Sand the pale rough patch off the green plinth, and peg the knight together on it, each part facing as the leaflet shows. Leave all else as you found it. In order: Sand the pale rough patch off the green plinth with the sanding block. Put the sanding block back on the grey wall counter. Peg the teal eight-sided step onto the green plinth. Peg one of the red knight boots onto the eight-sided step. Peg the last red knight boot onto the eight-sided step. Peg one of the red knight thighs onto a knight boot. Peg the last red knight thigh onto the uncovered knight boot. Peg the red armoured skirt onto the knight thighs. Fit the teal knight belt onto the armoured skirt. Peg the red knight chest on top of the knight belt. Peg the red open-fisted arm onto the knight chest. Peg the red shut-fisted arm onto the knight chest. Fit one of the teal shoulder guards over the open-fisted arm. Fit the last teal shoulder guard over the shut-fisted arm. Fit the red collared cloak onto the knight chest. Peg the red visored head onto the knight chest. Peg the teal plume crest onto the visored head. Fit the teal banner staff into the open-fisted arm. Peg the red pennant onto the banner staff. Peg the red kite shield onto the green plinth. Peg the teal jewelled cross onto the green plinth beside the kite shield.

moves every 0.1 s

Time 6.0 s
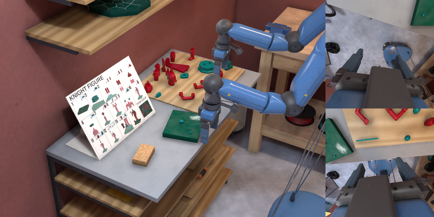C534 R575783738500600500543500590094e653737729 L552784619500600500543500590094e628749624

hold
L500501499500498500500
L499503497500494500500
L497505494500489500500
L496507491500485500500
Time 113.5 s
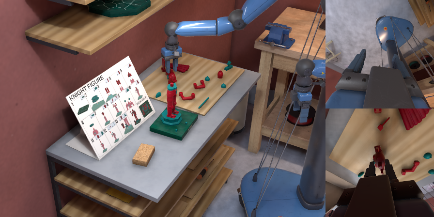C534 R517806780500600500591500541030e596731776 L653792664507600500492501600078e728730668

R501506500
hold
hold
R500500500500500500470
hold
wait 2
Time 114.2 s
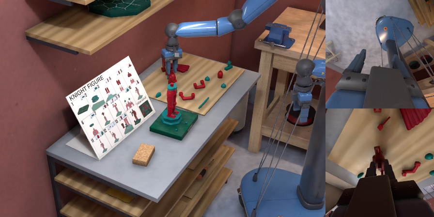C534 R517807780500600500591500541019e596731776 L653792664507600500492501600078e728730668

hold
hold
hold
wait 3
R500489500
R501479498500499500500
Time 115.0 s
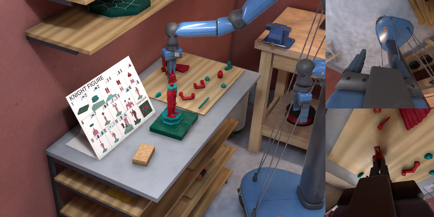C534 R517805780500600500591500541009e596732776 L653792664507600500492501600078e728730668

R504476490500493500500
R507478482500486500500
R508481477500482500500
R509484476500482499500
R508485476500482499500
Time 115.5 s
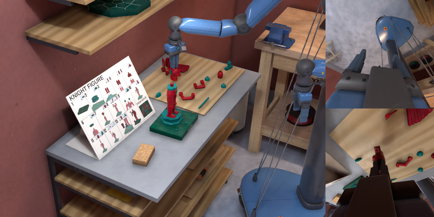C534 R521794770499600500578500563009e601736771 L653792664507600500492501600078e728730668

R508485476500482500500
R508485477500482500500
R508485477500482500500
R509485476499482500500
R508485476499482499500
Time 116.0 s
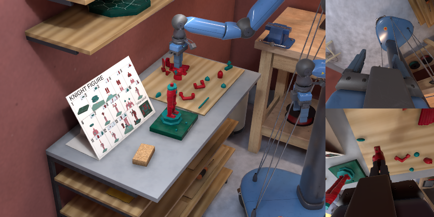C534 R525785757499600500551501586009e605738766 L653792664507600500492501600078e728730668

R507485476500482499500
R505484476500482500500
R504485476500482500500
R503485476500482500500
R502485476500482500500
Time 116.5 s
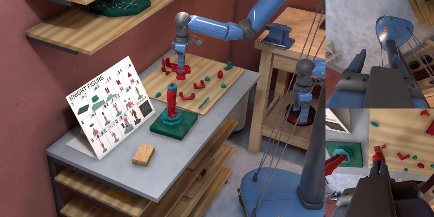C534 R528777743500600500518500598009e604737761 L653792664507600500492501600078e728730668

R501485476500482500500
R500485476500482500500
R498485476500482500500
R497485477500482500500
R496485476499482500500
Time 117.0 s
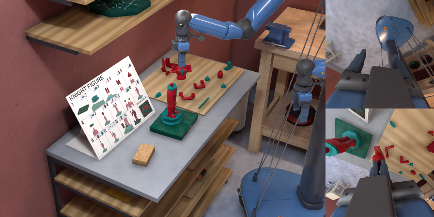C534 R528769730499600500482500598009e601733754 L653792664507600500492501600078e728730668

R495486476499482500500
R494485476500482500500
R493485476500482500500
R492485476500482500500
R491485476500482501500
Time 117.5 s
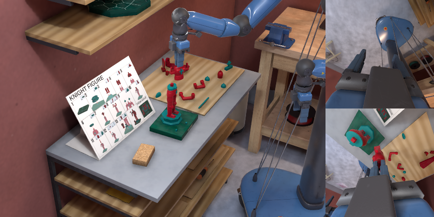C534 R524761716500600499449501586009e595725746 L653792664507600500492501600078e728730668

R491485476500482501500
R492485476500482500500
R492485476500482500500
R492486476500482500500
R492487477499482500500
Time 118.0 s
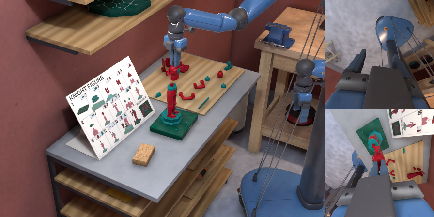C534 R519753703500600500422500563009e588713738 L653792664507600500492501600078e728730668

R493490479499484501500
R494494483500487501500
R496500489500492500500
R498505495500496500500
R499505498
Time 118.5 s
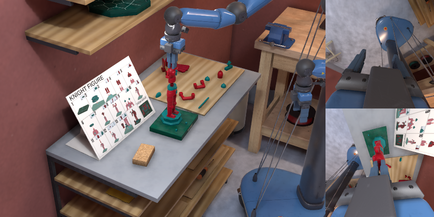C534 R516751695500600499411500545009e586705733 L653792664507600500492501600078e728730668

R500502500
hold
hold
R501501500
R501504499
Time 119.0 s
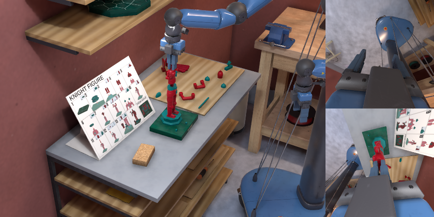C534 R516752695499600499411500545009e586705733 L653792664507600500492501600078e728730668

R500505499
R500504499
R500503500
R501503500
R501502500
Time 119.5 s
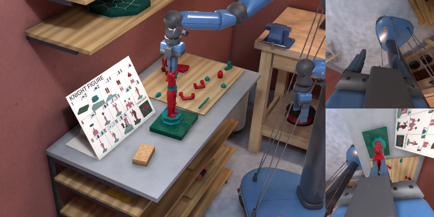C534 R516755694500600499411500545009e586705733 L653792664507600500492501600078e728730668

R500500500
hold
hold
R500504500
R500508500500500500513
hold
